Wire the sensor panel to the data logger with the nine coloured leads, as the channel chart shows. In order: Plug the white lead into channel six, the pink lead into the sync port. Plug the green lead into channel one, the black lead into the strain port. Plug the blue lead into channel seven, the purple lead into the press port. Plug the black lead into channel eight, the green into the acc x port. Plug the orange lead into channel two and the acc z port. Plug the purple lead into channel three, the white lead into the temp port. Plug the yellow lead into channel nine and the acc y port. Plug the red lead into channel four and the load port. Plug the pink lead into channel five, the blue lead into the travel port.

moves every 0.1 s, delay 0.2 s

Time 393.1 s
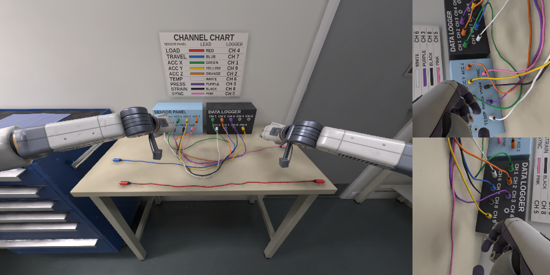C533 R577589378551567554427500568011t518528607i518566608m506543574r490540565l479539559e628547278 L450578374451568555426500433011t518472607i517434608m506457574r490460566l479461560e383543292 E500534

R527505467499522499500 L474512466499479501500
R526506467499522499500e505500489 L475515467499479501500e495502496
R526508468499522500500 L475518467499479501500e497502497
R526509468499521500500 L477520468500479501500
R526510467499521500500 L478522469499479501500
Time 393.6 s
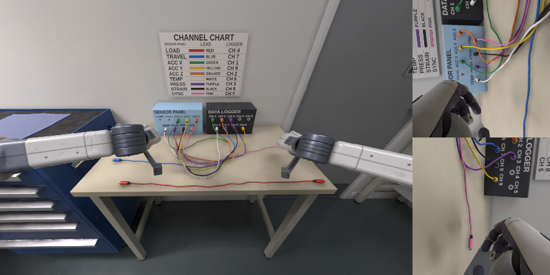C533 R591591361567567533457499590011t518528607i518566608m506543574r490540566l479539559e633549271 L437583356435567535453500412011t518472607i517434608m506457574r490460566l479461560e379544288 E500534

R526510467499522499500 L478523470499478501500
R525510468499522499500 L477524471499479501500
R521509475499518499500 L481520475499483501500
R516507481499513500500 L486515481499487500500
R508504489499507500500 L493508490499492500500
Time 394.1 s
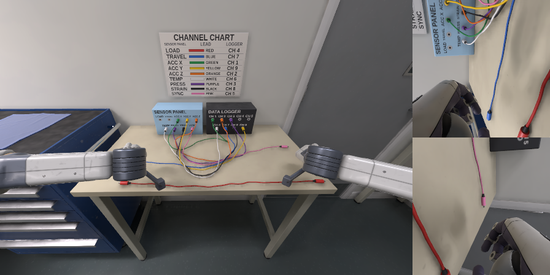C533 R604595344574567507491499600011t518528607i518566608m506543574r490540566l479539559e635551265 L425593340427567511486501401011t518472607i517434608m506457574r490460566l479461560e378548287 E500534

hold
L500501500
hold
hold
R501500500
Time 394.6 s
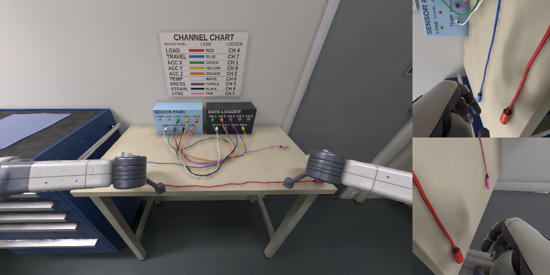C533 R608597338574567498503500600011t518528607i518566608m506543574r490540566l479539559e636552264 L421597335426567501498500400011t518472607i517434608m506457574r490460566l479461560e378551287 E500534

R501502500e500505499 L500502500
R502511500 L501511501
R502521500500501500500 L501521501
R502523500 L501523501
R501521500 L500521500
